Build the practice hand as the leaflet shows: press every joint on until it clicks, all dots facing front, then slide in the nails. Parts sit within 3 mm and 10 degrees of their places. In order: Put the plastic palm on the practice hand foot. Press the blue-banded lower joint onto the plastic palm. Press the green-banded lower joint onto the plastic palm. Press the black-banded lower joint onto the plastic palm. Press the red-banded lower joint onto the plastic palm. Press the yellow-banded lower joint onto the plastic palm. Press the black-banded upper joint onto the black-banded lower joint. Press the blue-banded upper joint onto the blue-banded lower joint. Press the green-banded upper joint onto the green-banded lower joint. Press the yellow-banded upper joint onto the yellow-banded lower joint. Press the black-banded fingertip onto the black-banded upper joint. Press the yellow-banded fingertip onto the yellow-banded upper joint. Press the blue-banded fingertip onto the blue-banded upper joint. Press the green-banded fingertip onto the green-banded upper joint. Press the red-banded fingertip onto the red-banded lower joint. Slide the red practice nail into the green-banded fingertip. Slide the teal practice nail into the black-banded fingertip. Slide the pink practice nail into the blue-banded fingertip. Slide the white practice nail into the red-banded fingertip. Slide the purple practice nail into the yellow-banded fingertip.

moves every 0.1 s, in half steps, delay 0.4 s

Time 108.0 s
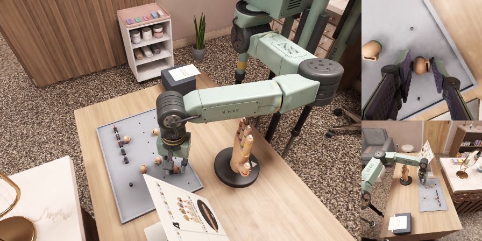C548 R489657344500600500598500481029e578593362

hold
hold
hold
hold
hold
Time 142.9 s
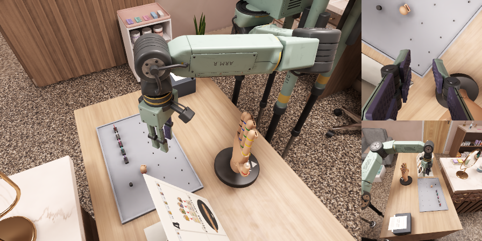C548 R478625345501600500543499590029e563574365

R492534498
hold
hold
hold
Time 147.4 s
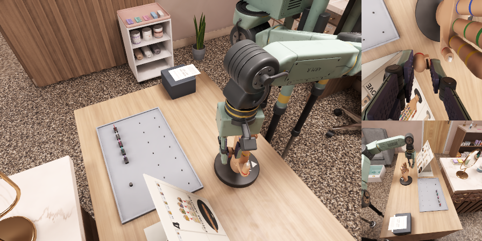C548 R529618330500600500600500496022e604580376

hold
hold
R500520500
R500538500500498502500
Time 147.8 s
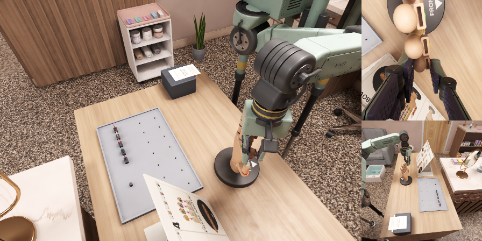C548 R537617328500600500598500483022e608579379

R500544500
R500534498
R500528500
R502524500
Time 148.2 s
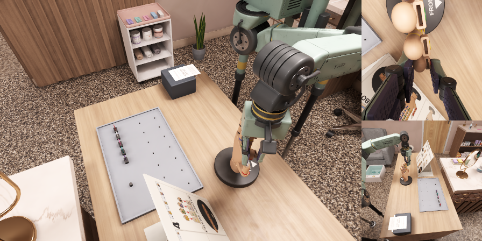C548 R536621328500600500599500483022e608580379

R502524500
R502526500
R502526499
R502522499
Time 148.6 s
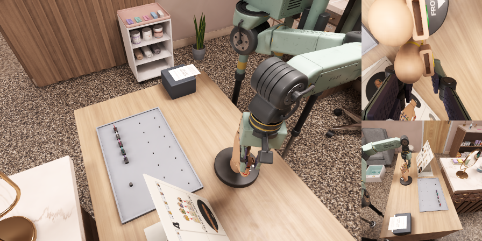C548 R537627328500600500599500484022e610583379

R502506499
R502496500
R502494500
hold
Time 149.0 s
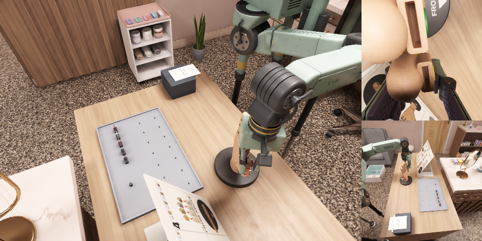C548 R537629328499600499599501484021e610584379

hold
hold
hold
R500498500
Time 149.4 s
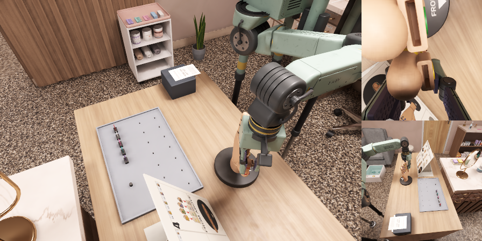C548 R537628328500600499599500484021e610584379

R500500500500500500510
R500502500500500500507
hold
hold
R500498500
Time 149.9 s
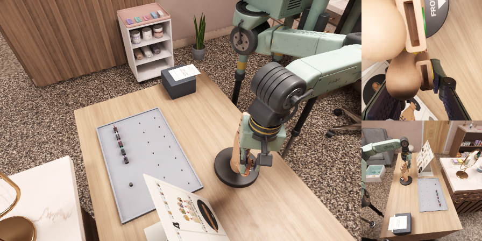C548 R537628328500600499599500484023e610584379

R500492500
R500484500
R500472500
R496462501500502500500
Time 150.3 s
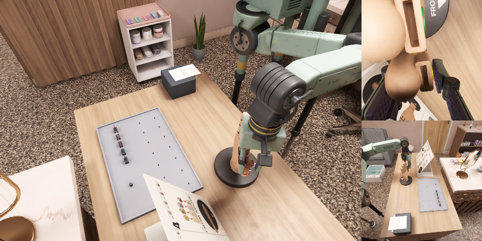C548 R537628328500600499599500484029e610584379

R483456504500508500500
R463460508500518500484
R433480515500534500500
R407500521500548500500
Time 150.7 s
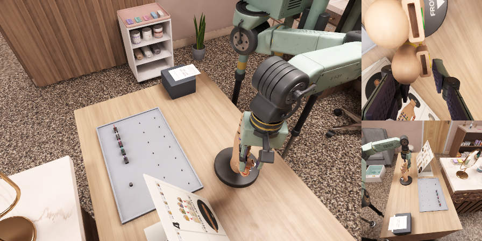C548 R537623328500600499599500483029e609582379

R394516528500556498500
R392522531500562500500
R396524539500566500500
R401524544500570500500
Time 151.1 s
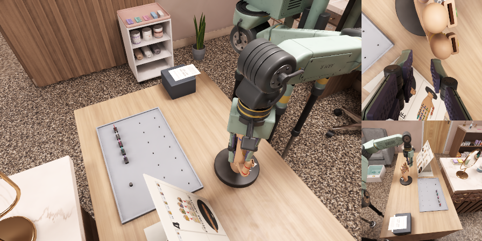C548 R524618331500600500593500462017e601579375

R405522551500572502500
R408522558500572502500
R411522563500572502500e437494487
R412524567500576500500e434490490
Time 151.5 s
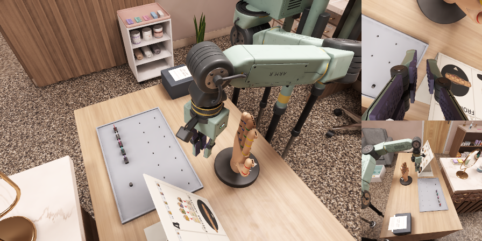C548 R503623338501600500566500425013e586582367

R418522569500574500500
R419524571500574500500
R419522571500574502500
R417522573500576502500
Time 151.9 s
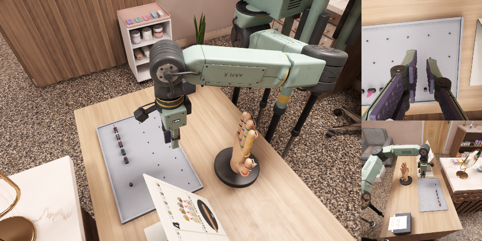C548 R484628351500600500518500402013e572582364

R413522570500574502500
R412524567500570500500
R413524563500566500500
R411524561500562500500
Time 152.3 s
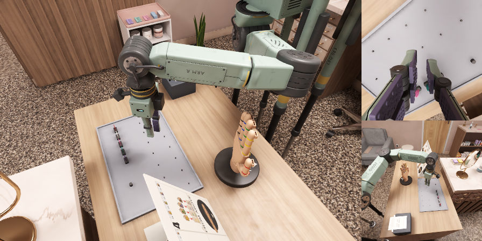C548 R467632365500600500466500406013e556586362

R410522557500558502500
R413524555501554502500
R430526543501540502500
R455524526500524502500
